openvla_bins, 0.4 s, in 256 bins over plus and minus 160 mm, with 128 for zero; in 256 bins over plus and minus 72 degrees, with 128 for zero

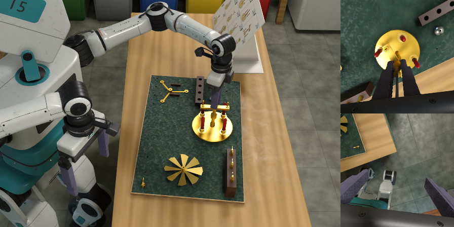R -209 147 1156, -2 69 72, -47 63 -62, 128. L 162 -37 1612, -3 69 72, 42 -64 64, 17. Base. Camera 2137, 2 -69 -72

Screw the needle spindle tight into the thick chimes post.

128 128 128 128 128 128 255 128 128 128 128 134 134 64 128 128 128
